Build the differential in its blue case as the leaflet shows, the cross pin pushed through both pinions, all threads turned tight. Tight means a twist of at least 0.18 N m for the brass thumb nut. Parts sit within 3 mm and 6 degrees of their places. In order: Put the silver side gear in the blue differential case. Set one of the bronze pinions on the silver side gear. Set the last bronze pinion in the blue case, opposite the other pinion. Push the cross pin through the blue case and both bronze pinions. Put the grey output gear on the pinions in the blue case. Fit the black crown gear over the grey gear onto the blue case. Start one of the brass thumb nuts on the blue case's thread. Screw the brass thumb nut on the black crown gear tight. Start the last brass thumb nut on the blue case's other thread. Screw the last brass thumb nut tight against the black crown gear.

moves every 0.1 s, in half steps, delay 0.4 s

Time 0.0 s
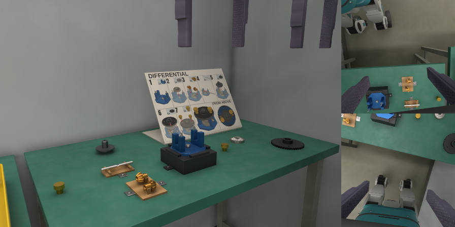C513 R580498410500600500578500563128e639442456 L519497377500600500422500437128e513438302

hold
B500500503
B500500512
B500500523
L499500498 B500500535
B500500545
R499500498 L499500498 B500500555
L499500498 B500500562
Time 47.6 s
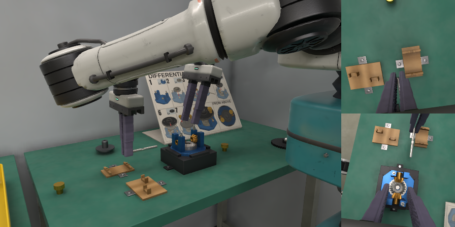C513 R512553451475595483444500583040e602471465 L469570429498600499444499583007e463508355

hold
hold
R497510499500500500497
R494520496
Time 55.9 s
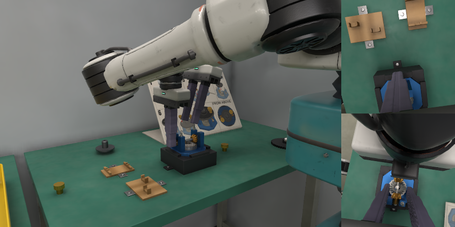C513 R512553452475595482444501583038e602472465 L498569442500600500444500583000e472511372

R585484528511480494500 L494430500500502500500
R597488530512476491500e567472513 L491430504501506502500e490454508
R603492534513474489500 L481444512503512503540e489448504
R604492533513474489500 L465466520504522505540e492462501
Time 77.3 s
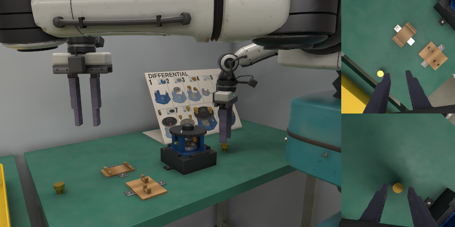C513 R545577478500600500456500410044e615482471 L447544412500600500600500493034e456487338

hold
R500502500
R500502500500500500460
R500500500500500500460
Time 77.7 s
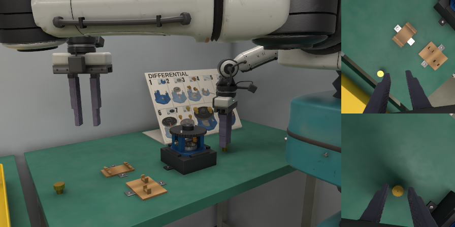C513 R545581478500600500456500410044e614485471 L447544412500600500600500493034e456487338

R500500500500500500460
hold
R500500500500500500464
hold
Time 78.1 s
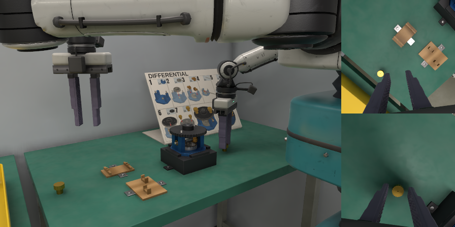C513 R545582478500600500456500410044e614485471 L447544412500600500600500493034e456487338

hold
hold
hold
hold
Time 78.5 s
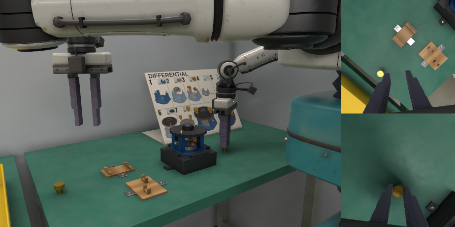C513 R545582478500600500456500410024e614485471 L447544412500600500600500493034e456487338

R497482497500498500500
R492460495500494500500
R481434488500486500500
R471418481500480500500e486454492
R462410474500474500500
R457408471499470498500
R455410470499468498500
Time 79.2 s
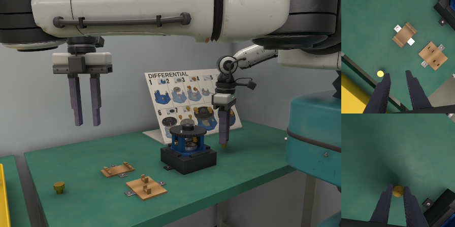C513 R544576477500600500459500409024e614483471 L447544412500600500600500493034e456487338

R451418467500468500500
R443438464500468500500
R440460459500470500500
R446482465500478500500
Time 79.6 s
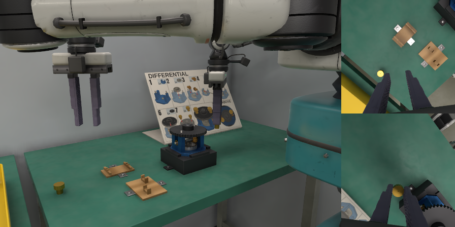C513 R536557471501600500478500402024e610474468 L447544412500600500600500493034e456487338

R460496474500486500500
R478502487501492502500
hold
hold
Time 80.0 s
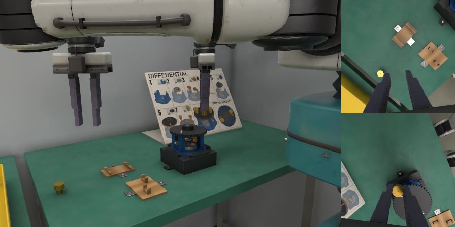C513 R524545462501600500501500400024e599469463 L447544412500600500600500493034e456487338

R500500500
hold
R496508500
R491516499499500498500
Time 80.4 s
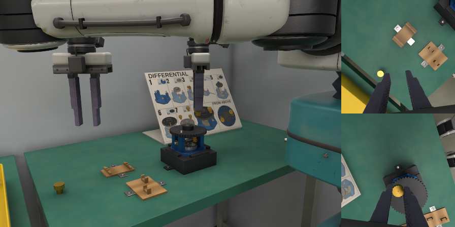C513 R520545460500600501506501400024e594469460 L447544412500600500600500493034e456487338

R487524500
R487528500
R491524499
R496520500
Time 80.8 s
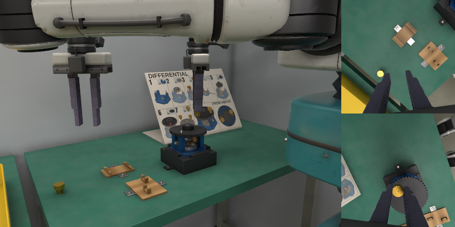C513 R519546460500600500506500400024e594470460 L447544412500600500600500493034e456487338

R498514501
R500510500
hold
hold
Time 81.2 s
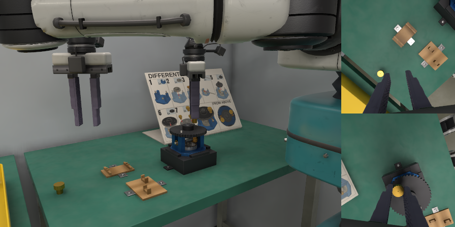C513 R517551460501600500506500400024e590473459 L447544412500600500600500493034e456487338

R500502500500546500508
R500502500500592500500
R500502500500608500500e496486495
R500502500502608499500
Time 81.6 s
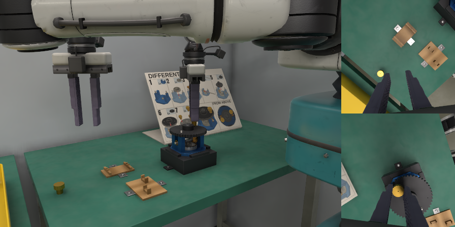C513 R517553460501600500506500400024e590474459 L447544412500600500600500493034e456487338

R500502500502608499500
R500502500502608499500
R500502500502608499500
R500502500502610499500
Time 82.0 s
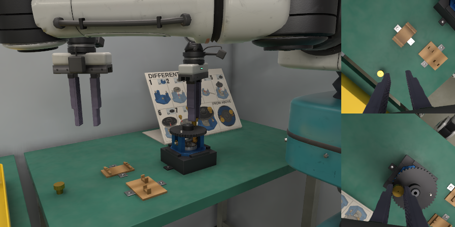C513 R517553460501600500445500416024e590473458 L447544412500600500600500493034e456487338

R500502500500610500500
R500502500500608500500
R500502500502608499500
R500500500502610499500
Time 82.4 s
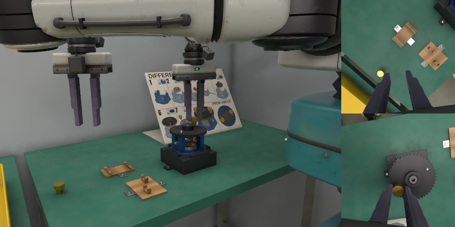C513 R517553460501600500402501483025e589470457 L447544412500600500600500493034e456487338

R500500500502610499500e494480489
R500502500502602499510
R500502500502562499507
R500500500500522500500
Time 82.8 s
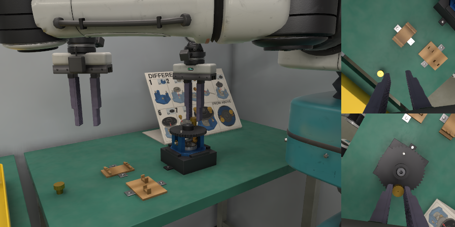C513 R517553460501600500420501560025e589468456 L447544412500600500600500493034e456487338

hold
hold
hold
R500500500500492500500
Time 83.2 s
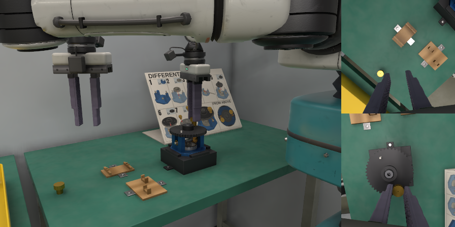C513 R517553460501600500467500594025e588465454 L447544412500600500600500493034e456487338

R500500500500454500500
R500500500500414500500
R500500500498396501500
R500502500498392501500
R500500500500392500500
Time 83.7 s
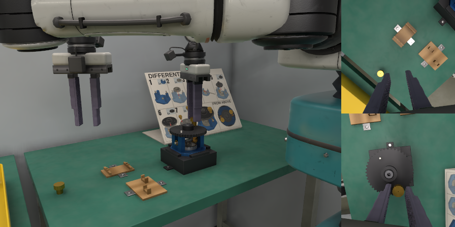C513 R517553460501600500466501594032e588465454 L447544412500600500600500493034e456487338

R500500500500392500500
R500500500498392501500
R501500502498392501500
R501500502500390500500
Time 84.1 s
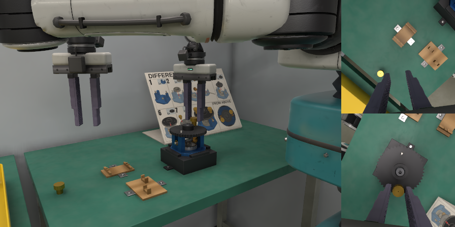C513 R517553460501600500408501539032e589469456 L447544412500600500600500493034e456487338

R499500498500390500500
R499500498500392500500
R500500500498392501500
R500502500497392499500
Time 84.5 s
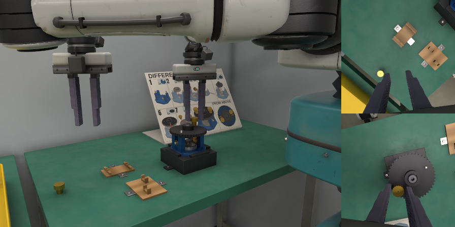C513 R517553460501600500405501469032e590471458 L447544412500600500600500493034e456487338

R498500501500392500500e500504500
R500500500500392500500
R500500500498392501500
R500500500498392501500
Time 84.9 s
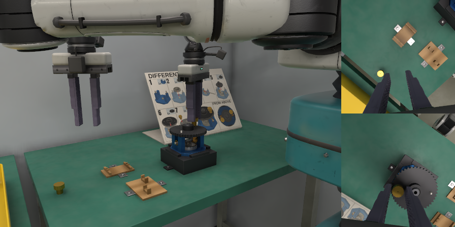C513 R517553460501600500458500409032e590474458 L447544412500600500600500493034e456487338

R500500500498392501500
R500500500500392500500
R501500502499392498500
R500500500499390498500
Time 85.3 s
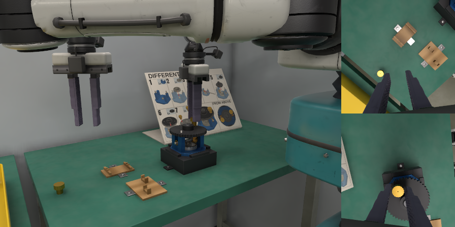C513 R517553460501600500537500407032e590475459 L447544412500600500600500493034e456487338

R499500498498390501500
R500500500498392501500
R501500502500392500500
R500500500500392500500
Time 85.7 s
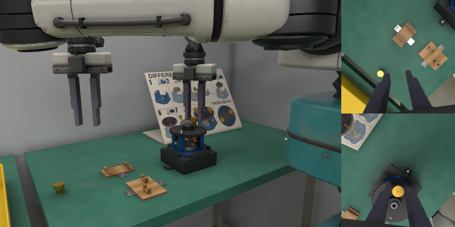C513 R517553460501600500593499463032e591477459 L447544412500600500600500493034e456487338

R499500498497392499500e499500498
R500500500497392499500
R500500500500398500500
R500502500500436500500
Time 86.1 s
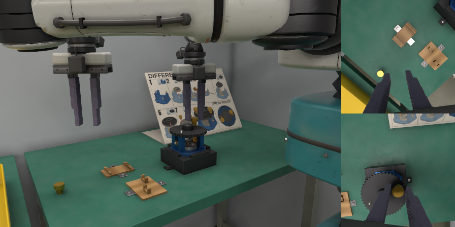C513 R517553460501600500590499543032e591479460 L447544412500600500600500493034e456487338

R500500500500478500500
hold
R500500500500500500497
hold
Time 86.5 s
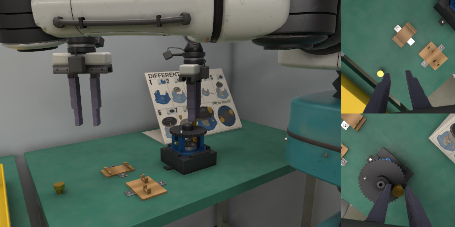C513 R517553460501600500532500595032e591480460 L447544412500600500600500493034e456487338

hold
hold
R500500500500500500497
hold
R500500500500500500497
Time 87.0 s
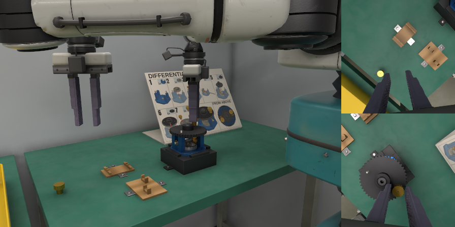C513 R517553460501600500522500597032e591480460 L447544412500600500600500493034e456487338

hold
hold
hold
R500500500500546500500
R500500500502592499500
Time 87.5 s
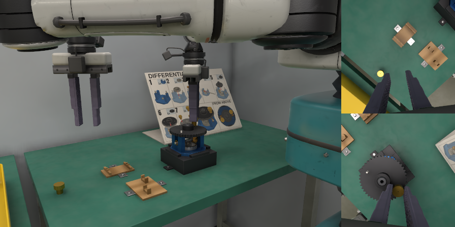C513 R517553460501600500522500597025e591480460 L447544412500600500600500493034e456487338

R500500500502608499500
R500500500502608499500
R500500500501608502500
R500500500503608501500
R500500500502608499500e499486496
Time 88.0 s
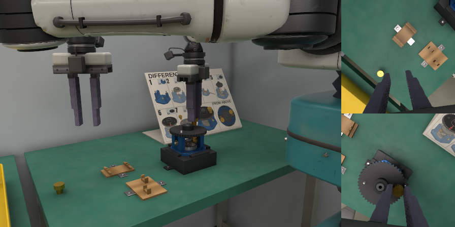C513 R517553460501600500561499579025e591480460 L447544412500600500600500493034e456487338

R500500500500608500500
R500498500500610500500
R500498500500610500500
R500498500502608499500
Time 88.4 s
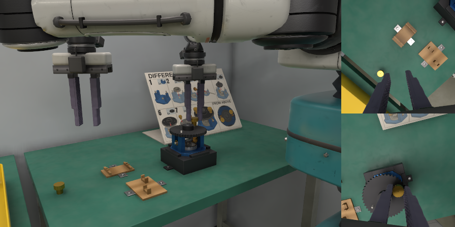C513 R517553460501600500600499510025e591479460 L447544412500600500600500493034e456487338

R500498500502608499500
R500498500502608499500
R500498500502608499500
R500498500503608501500
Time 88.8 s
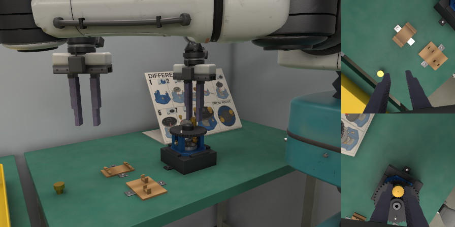C513 R517553460501600499575499434025e590477459 L447544412500600500600500493034e456487338

R500498500503608501500
R500498500500608500500e499486496
R500498500500610500500
R500498500502610499500
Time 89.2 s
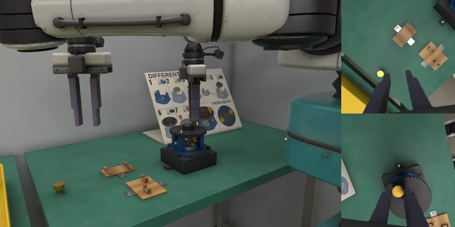C513 R517553460502600500503500400025e590475459 L447544412500600500600500493034e456487338

R500498500502608499500
R500498500502608499500
R500498500502608499500
R500498500502608499500
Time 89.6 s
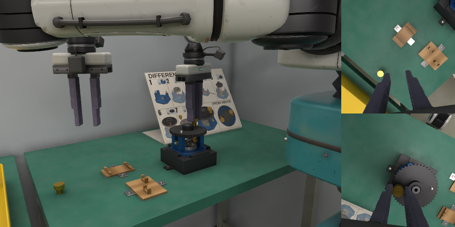C513 R517553460501600499429500430025e590473458 L447544412500600500600500493034e456487338

R500498500502608499500e495482491
R500498500502608499500
R500498500502608499500
R500498500502608499500
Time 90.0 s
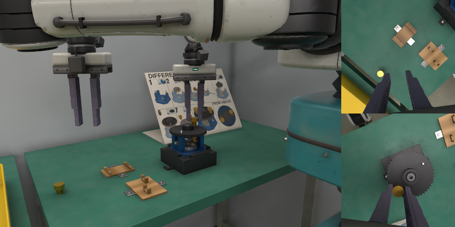C513 R517553460501600500400501503025e589471457 L447544412500600500600500493034e456487338

R500498500502602499507
R500498500500564500500
R500498500500522500500
hold
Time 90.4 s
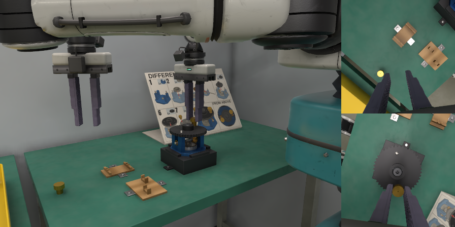C513 R517553460501600500434501575025e589467456 L447544412500600500600500493034e456487338

R500500500500500500500
hold
R500502500500492500500
R502500499500454500500
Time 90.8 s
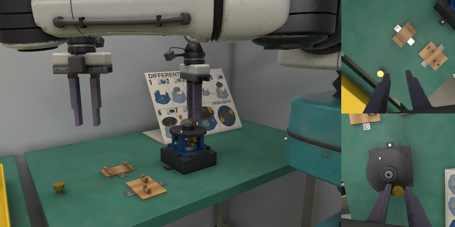C513 R517553460501600500467501594032e588466455 L447544412500600500600500493034e456487338

R502500499500414500500
R500500500498396501500
R500500500498392501500
R500500500500392500500
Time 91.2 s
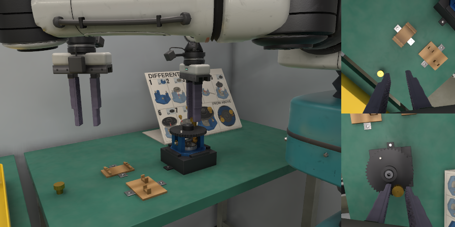C513 R516553460501600500461501592032e588466455 L447544412500600500600500493034e456487338

R500500500500392500500
R500500500498392501500
R500500500498392501500
R500502500500390500500
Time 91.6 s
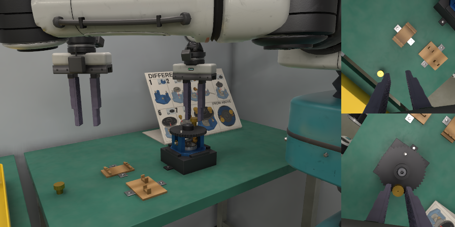C513 R517553460501600500408501538032e589468456 L447544412500600500600500493034e456487338

R500500500500390500500
R500500500498392501500e501504502
R500500500498392501500
R498500501500392500500
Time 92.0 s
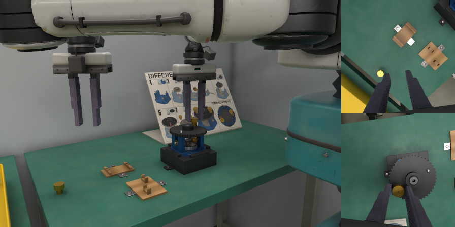C513 R517553460501600500409501459032e590472458 L447544412500600500600500493034e456487338

R500500500500392500500
R500500500498392501500
R500500500497392499500
R500500500500392500500
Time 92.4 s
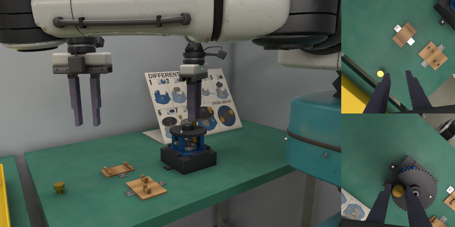C513 R517553460501600500468500405032e590473458 L447544412500600500600500493034e456487338

R500500500500392500500
R500500500498392501500
R500500500497390499500
R500500500500390500500
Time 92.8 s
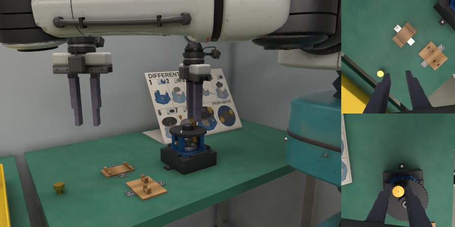C513 R517553460501600500547499412032e590476459 L447544412500600500600500493034e456487338

R500500500500392500500
R500500500498392501500
R500500500498392501500
R500500500500392500500
